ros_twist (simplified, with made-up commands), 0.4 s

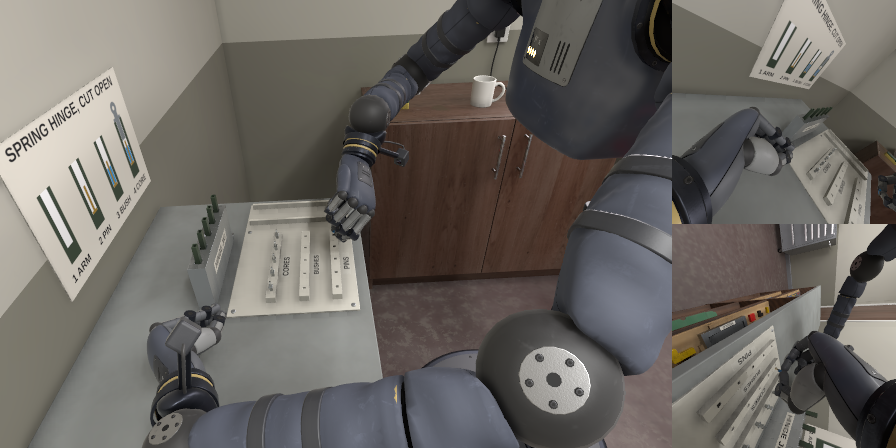R 417 -26 67, 62 16 -76, -28 96 -2, 0, tips 18 38 106, 19 52 107, 6 45 65, -10 42 57, -22 41 52. L 592 139 68, -37 -86 -34, -92 40 0, 0, tips 14 -39 123, 22 -48 125, 4 -49 125, -12 -51 122, -28 -53 110. Base. Camera 436 547 499, -4 -81 -58, -100 7 -3

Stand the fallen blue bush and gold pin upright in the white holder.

right_twist: {linear: {x: 0.002, y: 0.000, z: -0.002}, angular: {x: 0.18, y: -0.67, z: -0.12}}
right_gripper: {position: 0.000}
right_thumb: {thumb_x: 0.000, thumb_y: 0.000, thumb_z: 0.000}
right_index: {index_x: 0.000, index_y: 0.000, index_z: 0.000}
right_middle: {middle_x: 0.000, middle_y: 0.000, middle_z: 0.000}
right_ring: {ring_x: 0.000, ring_y: 0.000, ring_z: 0.000}
right_little: {little_x: 0.000, little_y: 0.000, little_z: 0.000}
left_twist: {linear: {x: 0.000, y: 0.000, z: 0.000}, angular: {x: 0.00, y: 0.00, z: 0.00}}
left_gripper: {position: 0.000}
left_thumb: {thumb_x: 0.000, thumb_y: 0.000, thumb_z: 0.000}
left_index: {index_x: -0.001, index_y: 0.002, index_z: 0.000}
left_middle: {middle_x: 0.000, middle_y: 0.000, middle_z: 0.000}
left_ring: {ring_x: 0.000, ring_y: 0.000, ring_z: 0.000}
left_little: {little_x: 0.000, little_y: 0.000, little_z: 0.000}
cmd_vel: {linear: {x: 0.000, y: 0.000}, angular: {z: 0.000}}
